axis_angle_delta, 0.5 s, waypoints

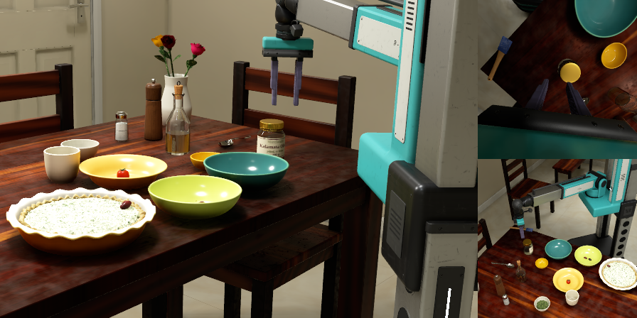R 746 260 925, 0 0 -100, 5 100 0, 46. Camera -1242 608 1307, 96 -11 -26, -11 -99 3

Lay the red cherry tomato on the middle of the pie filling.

position: -5.8 11.7 0.0; rotation: 0.17 0.02 -0.98 2.4; gripper: 4.4
